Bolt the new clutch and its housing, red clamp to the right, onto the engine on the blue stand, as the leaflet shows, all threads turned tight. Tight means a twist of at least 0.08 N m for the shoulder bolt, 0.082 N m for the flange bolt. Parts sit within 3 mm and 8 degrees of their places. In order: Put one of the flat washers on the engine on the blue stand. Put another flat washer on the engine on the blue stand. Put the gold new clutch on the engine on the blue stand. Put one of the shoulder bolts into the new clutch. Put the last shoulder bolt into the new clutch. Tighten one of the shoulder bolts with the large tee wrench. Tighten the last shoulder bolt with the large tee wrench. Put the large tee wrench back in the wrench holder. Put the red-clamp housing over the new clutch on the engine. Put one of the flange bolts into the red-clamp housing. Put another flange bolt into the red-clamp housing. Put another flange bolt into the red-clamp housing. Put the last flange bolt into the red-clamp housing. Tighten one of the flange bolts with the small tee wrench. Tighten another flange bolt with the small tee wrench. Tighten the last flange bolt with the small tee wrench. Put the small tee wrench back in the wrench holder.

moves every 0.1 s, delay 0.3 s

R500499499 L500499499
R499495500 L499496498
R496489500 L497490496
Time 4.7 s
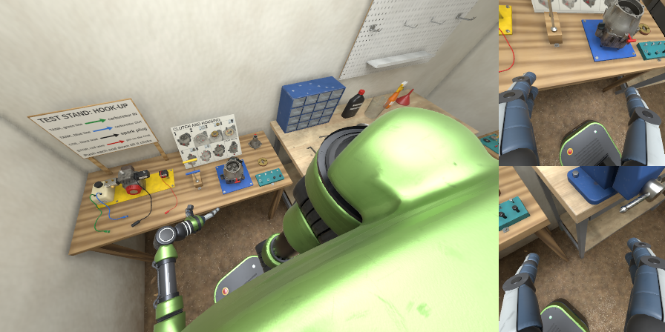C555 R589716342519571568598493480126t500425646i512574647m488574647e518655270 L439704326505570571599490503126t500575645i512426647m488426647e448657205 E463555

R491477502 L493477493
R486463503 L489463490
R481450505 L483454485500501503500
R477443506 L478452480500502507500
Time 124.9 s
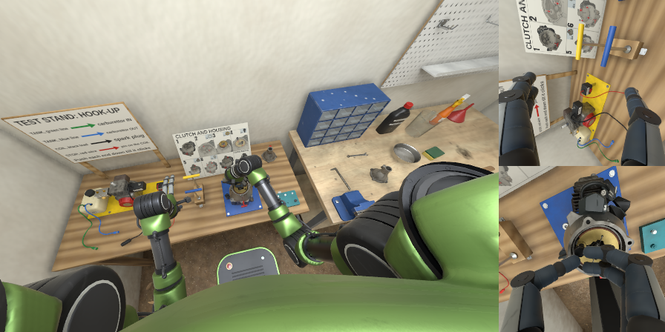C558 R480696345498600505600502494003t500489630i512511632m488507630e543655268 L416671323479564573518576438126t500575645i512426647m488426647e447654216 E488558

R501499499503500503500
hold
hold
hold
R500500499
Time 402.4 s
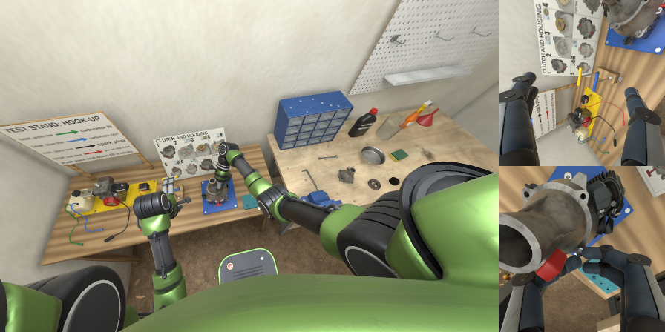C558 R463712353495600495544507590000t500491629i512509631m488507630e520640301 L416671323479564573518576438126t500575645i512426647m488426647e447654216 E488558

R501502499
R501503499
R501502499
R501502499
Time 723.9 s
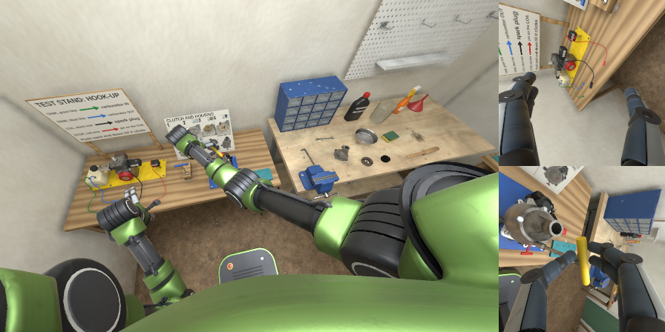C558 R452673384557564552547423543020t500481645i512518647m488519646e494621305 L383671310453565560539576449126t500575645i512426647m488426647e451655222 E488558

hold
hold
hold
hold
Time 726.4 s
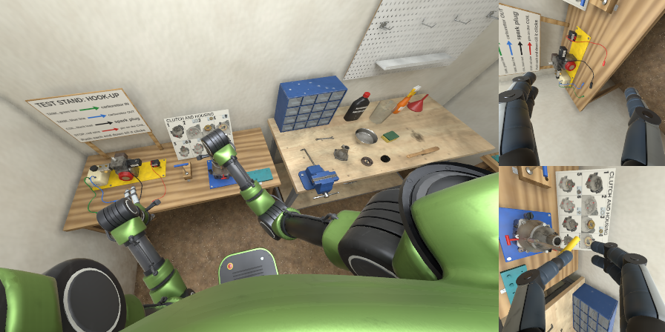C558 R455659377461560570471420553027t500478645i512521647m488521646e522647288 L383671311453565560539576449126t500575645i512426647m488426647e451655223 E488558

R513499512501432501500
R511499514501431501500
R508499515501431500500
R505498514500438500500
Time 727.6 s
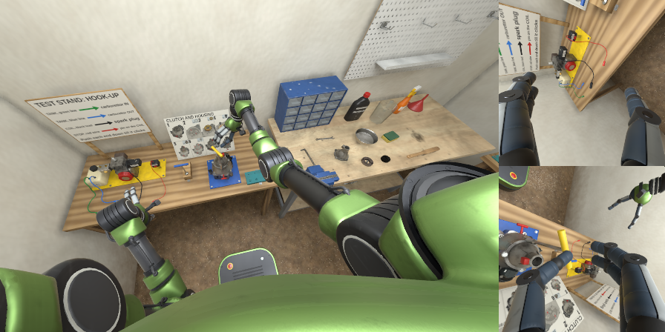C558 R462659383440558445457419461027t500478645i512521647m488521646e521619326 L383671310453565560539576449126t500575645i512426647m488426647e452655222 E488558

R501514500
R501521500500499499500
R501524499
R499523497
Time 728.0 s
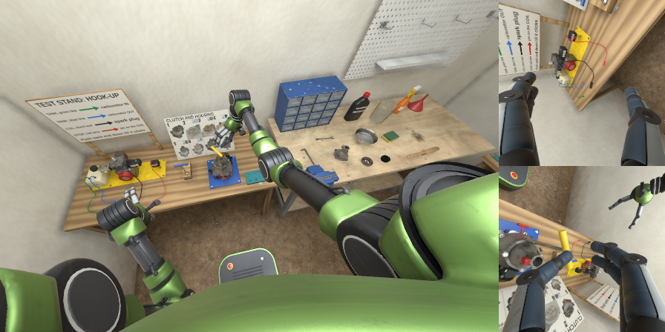C558 R462661383440558445457419460027t500478645i512521647m488521646e521619326 L383671310453565560539576449126t500575645i512426647m488426647e451655222 E488558

R497520495
R495515493
R494511492t500504500i500495499m500497500
R495507492t500505500i500494499m500496500
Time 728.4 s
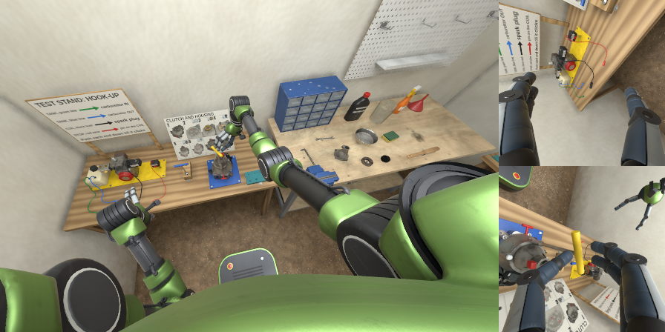C558 R461668383441559444457419460027t500478645i512521647m488521646e520618327 L383671310453565560539576449126t500575645i512426647m488426647e451655222 E488558

R496504494i500495500
Rt500505500i500496500m500496500
Rt500505500i500496500m500496500
Rt500505500i500495500m500496500
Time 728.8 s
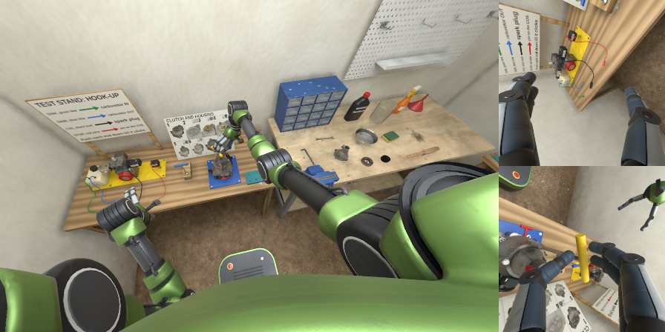C558 R459672381441559444457419460020t500481645i512517646m488519646e520619325 L383671310453565560539576449126t500575645i512426647m488426647e451655222 E488558

Rt500505500i500495500m500496500
R501499498500502500500t500499500i500501500m500496500
R501499498500505500500t500506498i500495498m500496499
R501500496500514500500t500516492i500487494m500489495
R501500495501523500500t500526486i500480491m500482491
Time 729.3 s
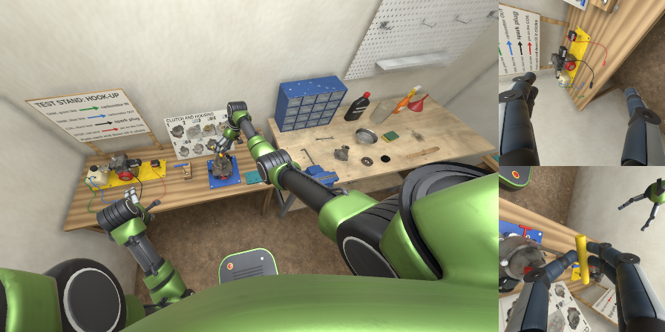C558 R459672380441559445457419460011t500486646i512514647m488515647e519620325 L383671310453565560539576449126t500575645i512426647m488426647e451655222 E488558

R500500493500532500500t500527484i500479490m500480490
R500499492500538500500t500526485
R498499492500543501500t500525486
R497499492501546501500
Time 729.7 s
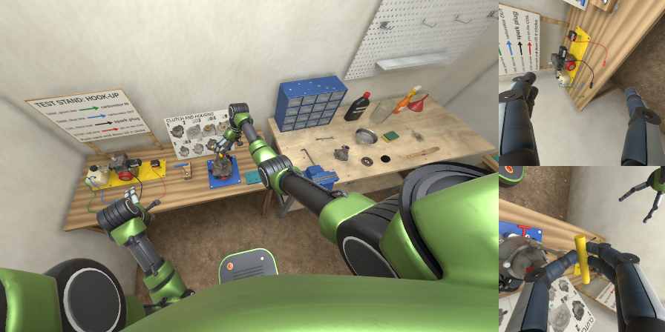C558 R458673380432559456450420468008t500488644i512512646m488513646e523629317 L383671310453565560539576449126t500575645i512426647m488426647e451655222 E488558

R496499493500549500500m500480491
R495499493500550500500
R494499495500551500500
R493499496500551501500
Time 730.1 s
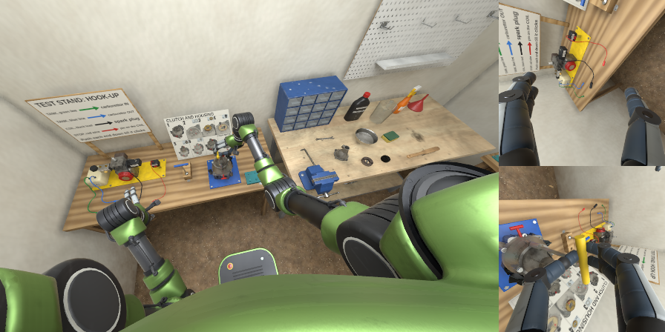C558 R457673379420559489441419492007t500488644i512512646m488513646e527639306 L383671310453565560539576449126t500575645i512426647m488426647e451655222 E488558

R493499497500551501500
R493499498500551500500
R493499499500551500500
R493499500500551500500
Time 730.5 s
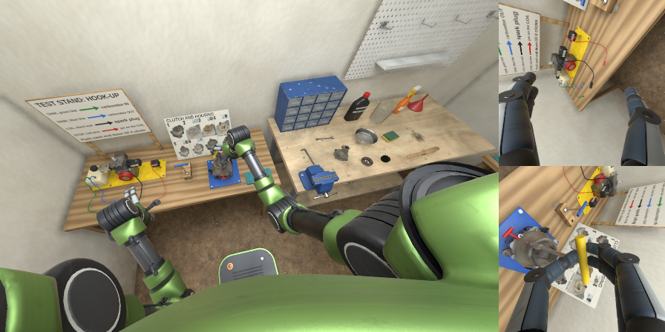C558 R455673378428559536446420526007t500488644i512512646m488513646e529647291 L383671310453565560539576449126t500575645i512426647m488426647e451655222 E488558

R494499501501551500500
R494499502501551500500
R495499503501550500500
R495499504500550500500
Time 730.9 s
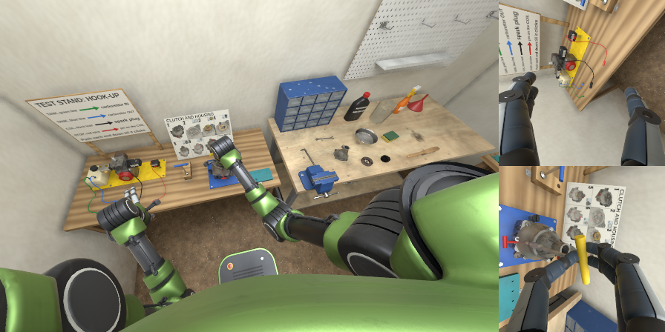C558 R453673380466559573474419553007t500488644i512512646m488513646e522647287 L383671311453565560539576449126t500575645i512426647m488426647e451655222 E488558

R496499505500550500500
R497499505500550501500
R499499505500546501500
R500498504500541501500
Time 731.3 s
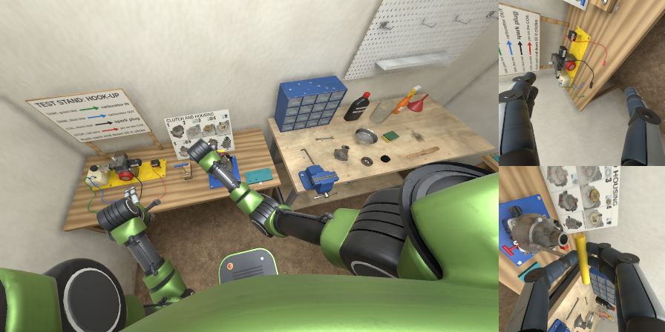C558 R452673382513559580507419558007t500488644i512512646m488513646e509639293 L383671311453565560539576449126t500575645i512426647m488426647e451655223 E488558

R501498503500531500500
R502498502500523501500
R502498500500513501500
R502498499
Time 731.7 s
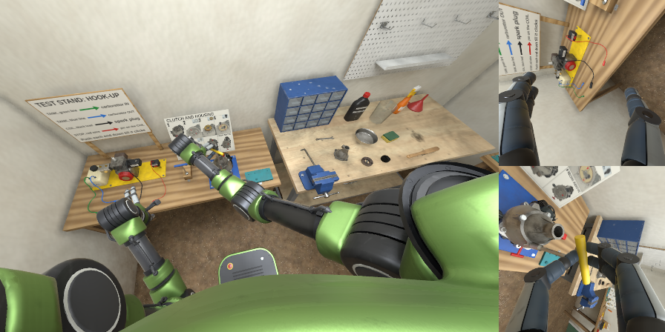C558 R452673383548558566533419548007t500488644i512512646m488513646e498628300 L383671310453565560539576449126t500575645i512426647m488426647e451655222 E488558

hold
hold
hold
hold
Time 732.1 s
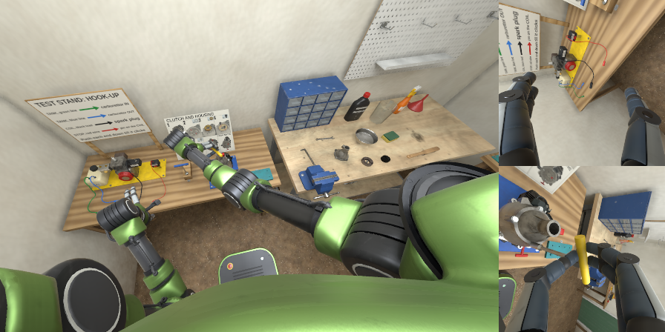C558 R452673383560558554543419540007t500488644i512512646m488513646e493620304 L384671310453565560539576449126t500575645i512426647m488426647e452655222 E488558

Rt500513494i500489496m500489496
Rt500499500i500499500m500499500
Rt500499500i500501500m500501500
R501499499t500498500i500503500m500503500
Rt500498500i500504500m500504500
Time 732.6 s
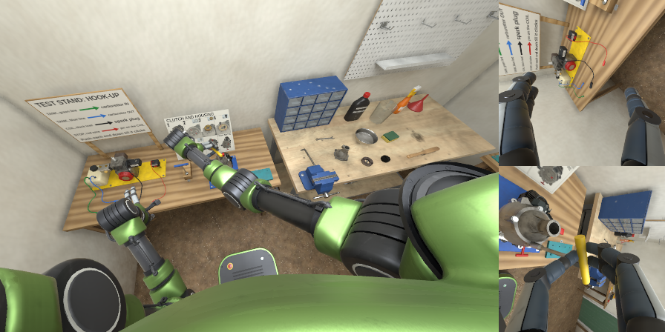C558 R452673383560558554543419540008t500488644i512512646m488513646e493620305 L383671310453565560539576449126t500575645i512426647m488426647e452655222 E488558

Rt500494500i500507500m500507500
Rt500493500m500505500
hold
R502499499
Ri500501500m500501500
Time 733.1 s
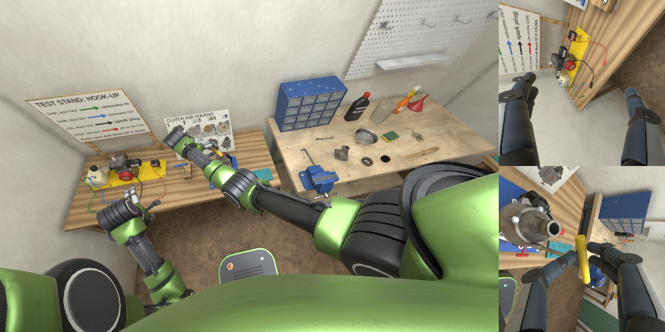C558 R452673383560559554543419540020t500482645i512518646m488519646e493620305 L383671310453565560539576449126t500575645i512426647m488426647e451655222 E488558

hold
hold
hold
hold
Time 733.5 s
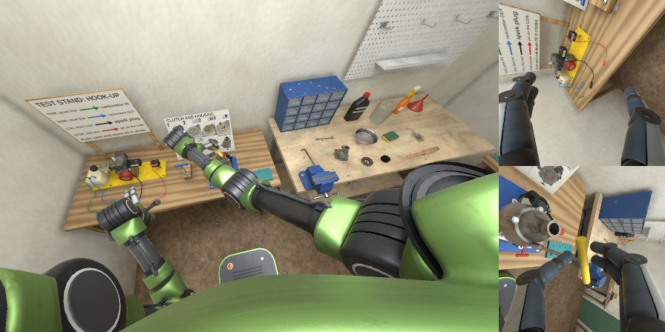C558 R452673383560559554543419540026t500478645i512521646m488521646e493620305 L383671310453565560539576449126t500575645i512426647m488426647e451655222 E488558

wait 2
R499497497
R496493494
R494489492
R494484491500499500500
R496478492500497500500
R498472494500495500500
R501471495500490500500
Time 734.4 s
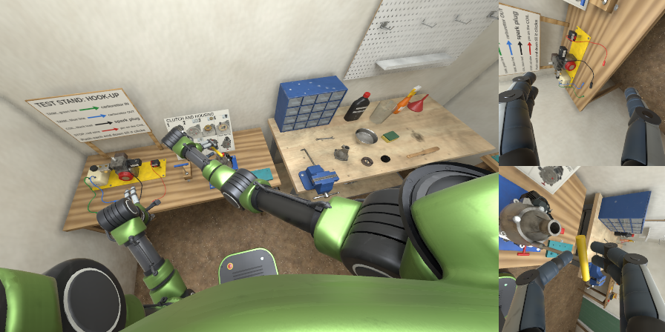C558 R451671382560559554543419540027t500478645i512521646m488521646e492620304 L383671310453565560539576449126t500575645i512426647m488426647e451655222 E488558

R504476495500482500500
R507485492500471500500
R509492491500460500500
R512497489500450500500
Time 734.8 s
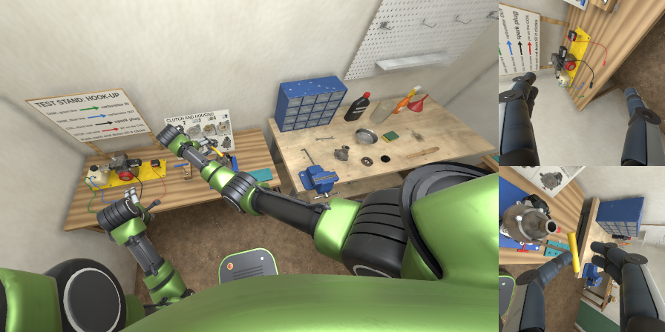C558 R449662380555559559540419543027t500478645i512521646m488521646e494624301 L384671310453565560539576449126t500575645i512426647m488426647e452655222 E488558

R515499490500441500500
R518499491501436499500
R519499493501433500500
R519499496501433500500
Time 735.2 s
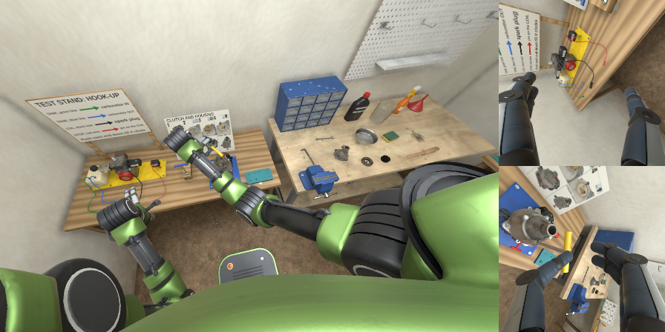C558 R451659379528559575520420556027t500478645i512521646m488521646e504635294 L384671310453565560539576449126t500575645i512426647m488426647e452655222 E488558

R518499500500432500500
R517499503500432500500
R516499506500432500500
R514499509500432500500
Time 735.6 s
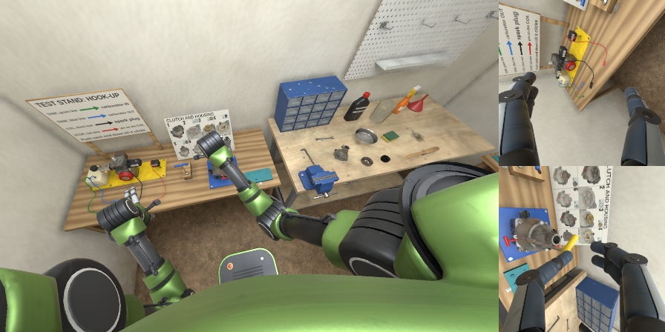C558 R455659377468559574476419554027t500478645i512521646m488521646e522647287 L383671311453565561539576449126t500575645i512426647m488426647e451655223 E488558

R513499512500432501500
R510499514500432501500
R508499515500432500500
R505498514500438500500
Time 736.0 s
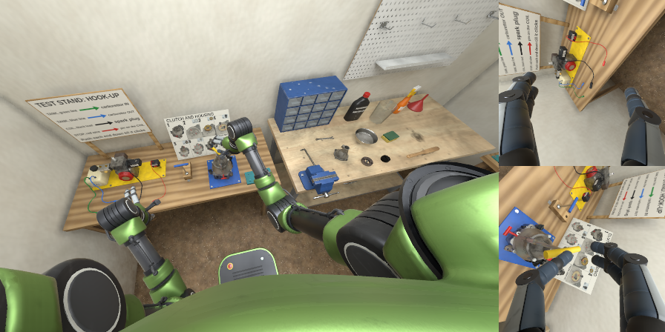C558 R458659378425560529444420521027t500478645i512521646m488521646e529646296 L383671311453565560539576449126t500575645i512426647m488426647e451655223 E488558

R502497511500449500500
R501498506501465500500
R501499501501481500500
R501499498
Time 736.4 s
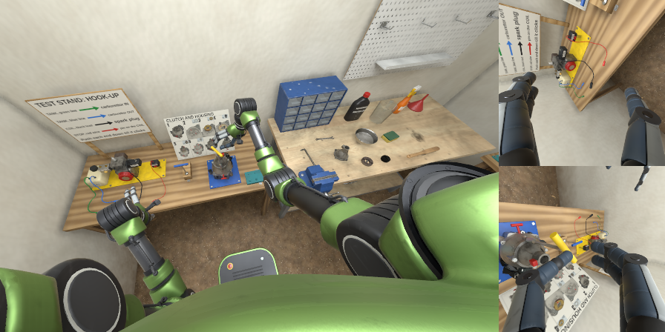C558 R461660381426559467446419476027t500478645i512521646m488521646e525630317 L383671310453565560539576449126t500575645i512426647m488426647e451655222 E488558

hold
hold
hold
R501507500500499500500
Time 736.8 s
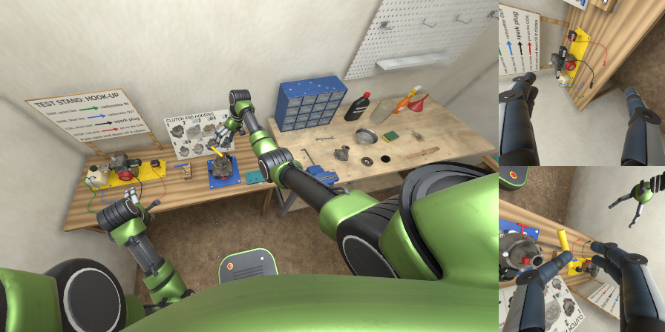C558 R462659383440558446457419461027t500478645i512521646m488521646e521619326 L383671310453565560539576449126t500575645i512426647m488426647e452655222 E488558

R501514500500498500500
R502521500500496500500
R502524500500496500500
R500523499501497500500
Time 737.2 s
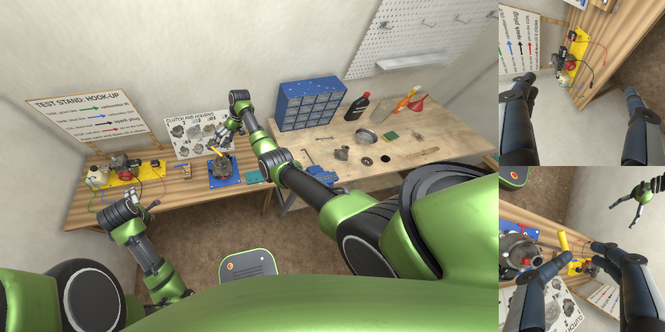C558 R461660383440559445457419460027t500478645i512521646m488521646e520619326 L383671310453565560539576449126t500575645i512426647m488426647e451655222 E488558

R498519496501498500500
R495515493
R494511491t500503500i500497500m500497500
R495507492i500496500m500496500
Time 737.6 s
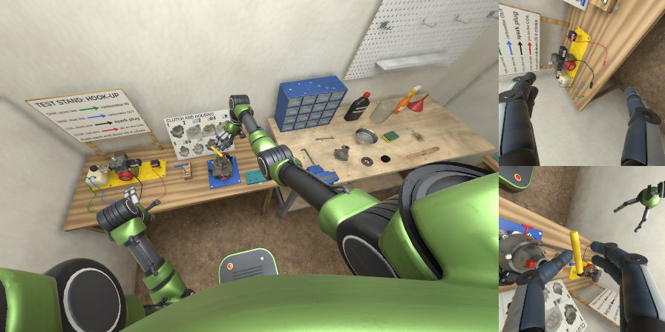C558 R462667383443558443459419459027t500478645i512521646m488521646e520617328 L383671310453565560539576449126t500575645i512426647m488426647e451655222 E488558

R497504494t500504500i500496500
Rt500504500i500496500m500496500
R500500498i500496500m500496500
Rt500504500i500496500m500496500
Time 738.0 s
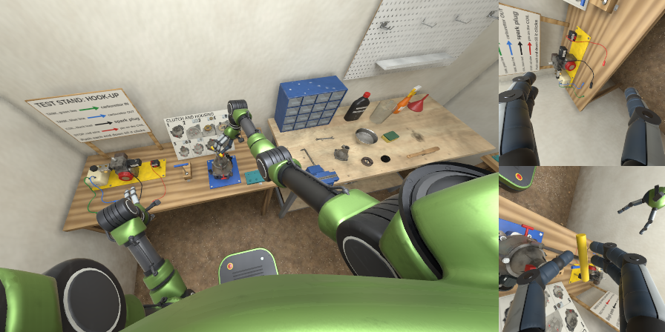C558 R460672381443559442459419458023t500480645i512519646m488519646e519618326 L383671310453565560539576449126t500575645i512426647m488426647e451655222 E488558

Ri500496500m500496500
R501499498500502500500t500504500i500496500m500496500
R501499497500506500500t500499500i500500501m500496500
R501500496500515500500t500504499i500496499m500497499
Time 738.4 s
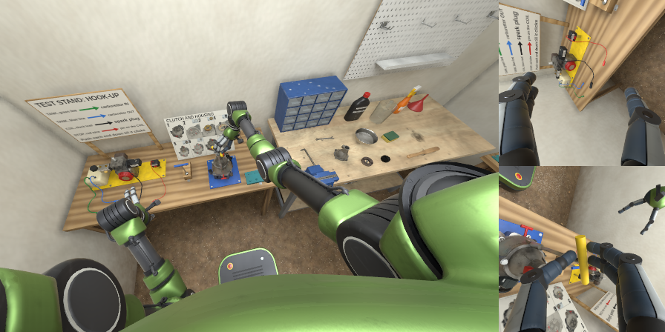C558 R459673381443559443459419458014t500484645i512515646m488515646e519618326 L383671310453565560539576449126t500575645i512426647m488426647e451655222 E488558

R501500495500524500500t500515493i500488495m500489495
R500500493500533500500t500524487i500481491m500482491
R500499492500539500500t500525486i500481490m500479490
R498499491500544500500i500481491
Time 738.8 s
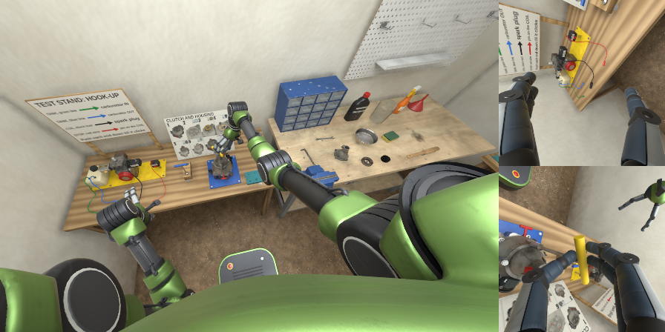C558 R459673380438559449454419462011t500485645i512512647m488513647e522625321 L383671310453565560539576449126t500575645i512426647m488426647e451655222 E488558

R497499491500547500500m500479490
R495499492500549501500
R495498493500550501500
R494498494500551501500
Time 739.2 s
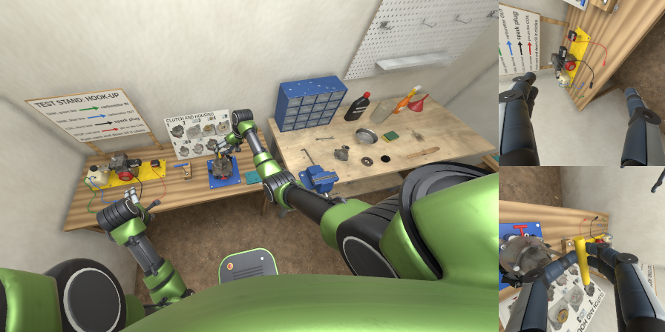C558 R458673379422560482442420486007t500488644i512510646m488512646e527639306 L383671310453565560539576449126t500575645i512426647m488426647e451655222 E488558

R493498495500551500500
R493499496500551500500
R493499498501551501500
R493499499501551501500
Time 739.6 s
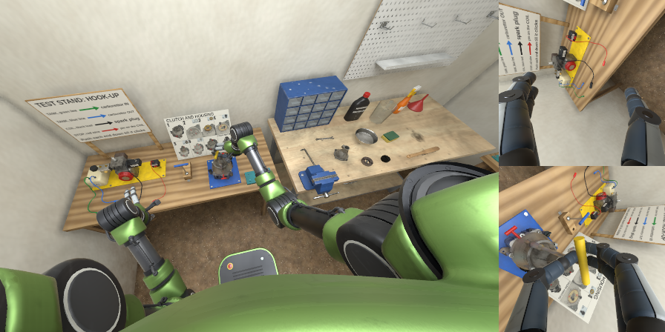C558 R456673378425559529444420521006t500488643i512510646m488512646e529647291 L383671310453565560539576449126t500575645i512426647m488426647e451655222 E488558

R493499500501551501500
R493499502500551500500
R493499503500551500500
R494499504500551500500
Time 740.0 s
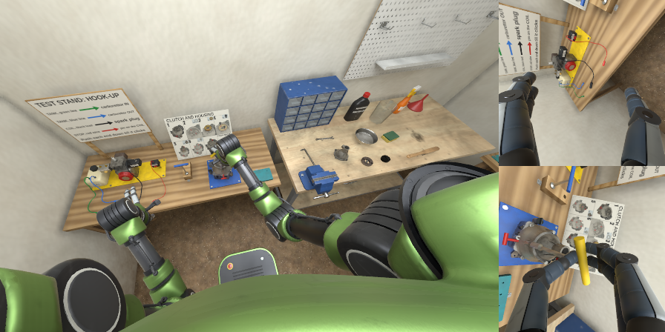C558 R454673379449559563462419545006t500488643i512511646m488512646e527649286 L383671310453565560539576449126t500575645i512426647m488426647e451655222 E488558

R495499504501551500500
R496498505501551500500
R497498505501550501500
R498498505501546501500
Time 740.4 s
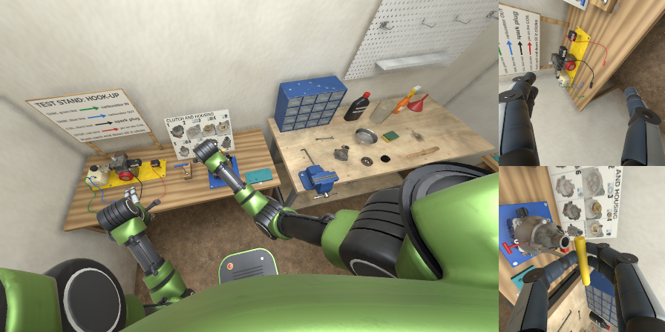C558 R452673381500559581498419559006t500488643i512511646m488512646e513642290 L383671311453565560539576449126t500575645i512426647m488426647e451655222 E488558

R500498504500541501500
R501497503500532501500
R502497502500523501500
R502497500500513500500
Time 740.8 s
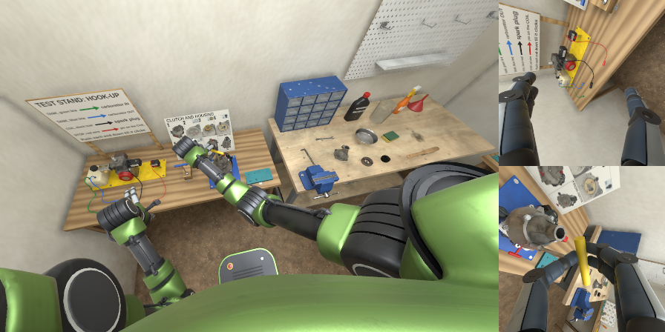C558 R452673383544558569530419550006t500488643i512511646m488512646e498628300 L383671310453565560539576449126t500575645i512426647m488426647e451655222 E488558

R502498499t500522489m500478489
hold
hold
R501499499500500501500
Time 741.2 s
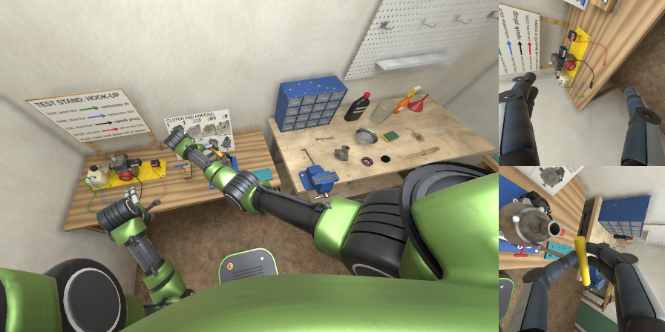C558 R452673383560558556542419541006t500488643i512511646m488512646e493621304 L384671310453565560539576449126t500575645i512426647m488426647e452655222 E488558

hold
hold
R502499500
R503500500499500501500t500517492i500486494m500483492
R504500501499500502500t500506498i500495498m500494498
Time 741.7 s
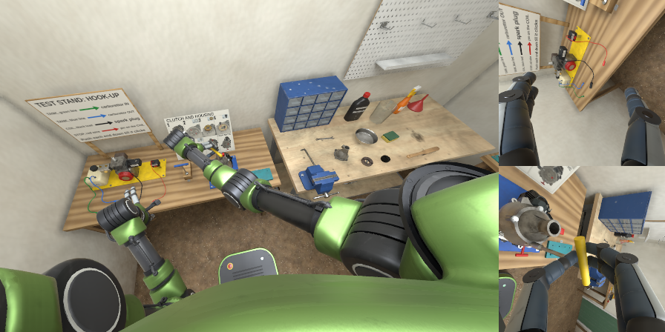C558 R452673383560558555542419540006t500488643i512511646m488512646e493620305 L383671310453565560539576449126t500575645i512426647m488426647e452655222 E488558

R504500501499500502500t500499500i500501500m500501500
Rt500498500i500502500m500502500
Rt500497500i500503500m500503500
Rt500496500i500504500m500504500
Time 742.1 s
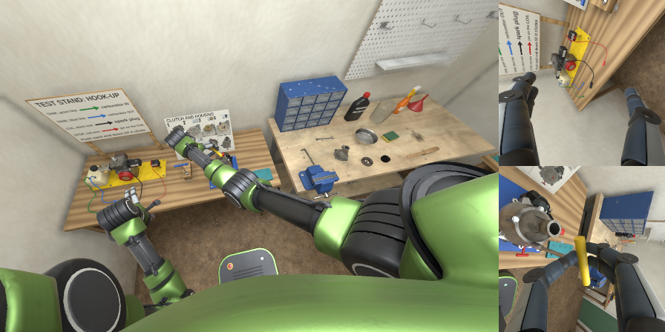C558 R453673384559560554544420541009t500487644i512512646m488513646e494620305 L383671310453565560539576449126t500575645i512426647m488426647e451655222 E488558

Rt500492501i500507500m500506500
Rt500494501i500507500
Rt500496501m500504500
R499497496
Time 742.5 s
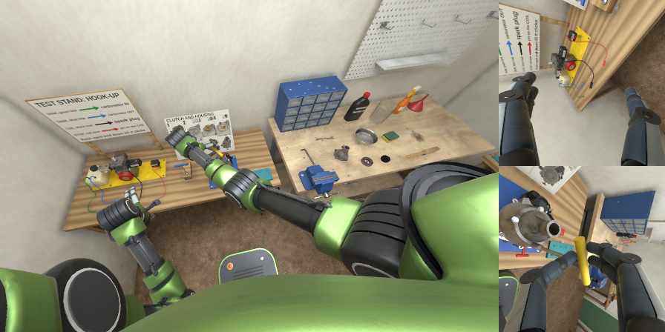C558 R453673384559560554544420541016t500483644i512515646m488517646e494620305 L383671310453565560539576449126t500575645i512426647m488426647e451655222 E488558

R496493494
R493489491
R492484491
R495477492500499500500
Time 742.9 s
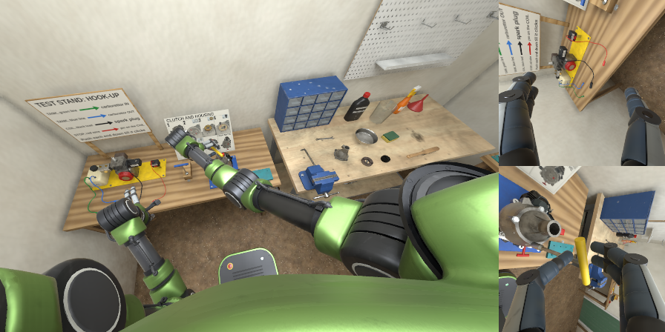C558 R452673383559560554544420541026t500478645i512521646m488521646e493620305 L383671310453565560539576449126t500575645i512426647m488426647e451655222 E488558

R498471494501497500500
R501471495501491500500
R503474495501484500500
R506483492501471499500
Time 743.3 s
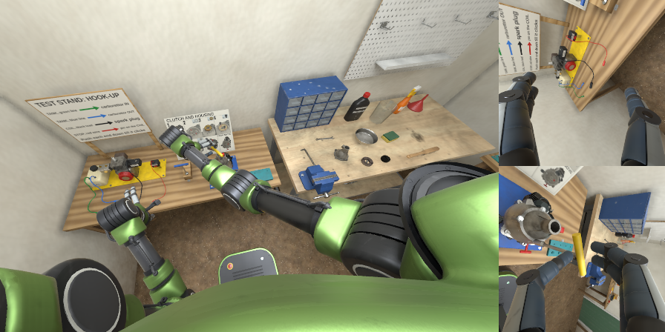C558 R450667381559560554544420541026t500478645i512521646m488521646e492620304 L383671310453565560539576449126t500575645i512426647m488426647e452655222 E488558

R509491490501459499500
R513497488501446499500
R516499488501438500500
R518499490501433500500
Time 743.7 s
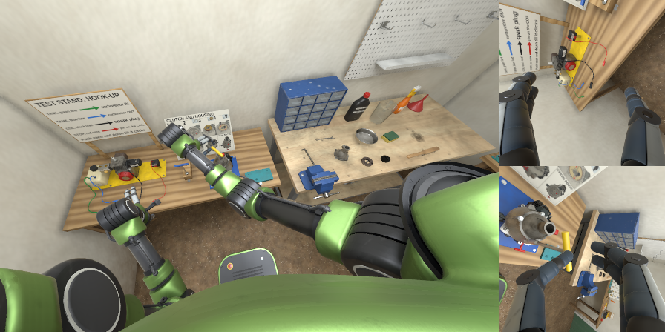C558 R450659380544560567533420550026t500478645i512521646m488521646e496627300 L384671310453565560539576449126t500575645i512426647m488426647e452655222 E488558

R519500493501431500500
R519499497502430500500
R519499500502430500500
R518499503501430500500
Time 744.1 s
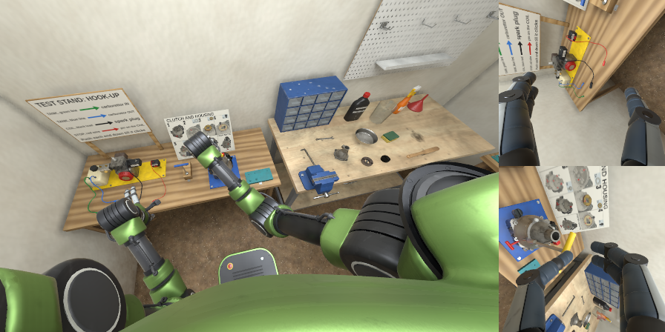C558 R454659377481559578487419558026t500478645i512521646m488521646e519646288 L383671311453565561539576449126t500575645i512426647m488426647e451655223 E488558

R517499506501429500500
R515499510501429500500
R513499513501429500500
R510498515501429500500
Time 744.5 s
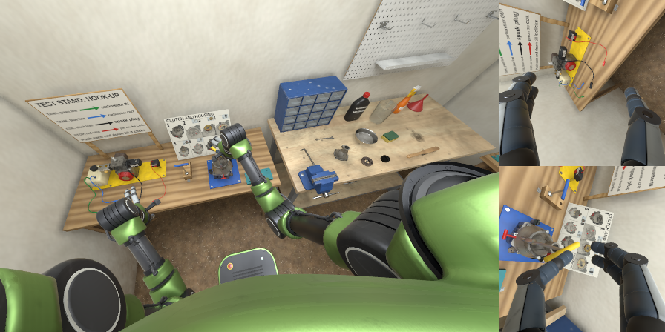C558 R458659377429559540449419529026t500478645i512521646m488521646e529647292 L383671311453565560539576449126t500575645i512426647m488426647e451655223 E488558

R507498516501431500500
R504497514501441500500
R502498510501454500500
R501499504501472499500
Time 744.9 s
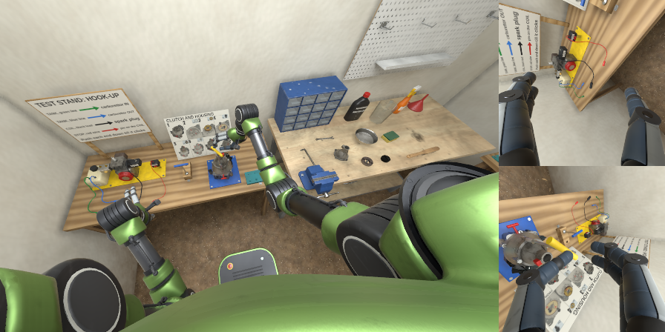C558 R461659381423558475445419482026t500478645i512521646m488521646e526634314 L383671310453565560539576449126t500575645i512426647m488426647e451655222 E488558

hold
hold
R502499498500499500500
hold
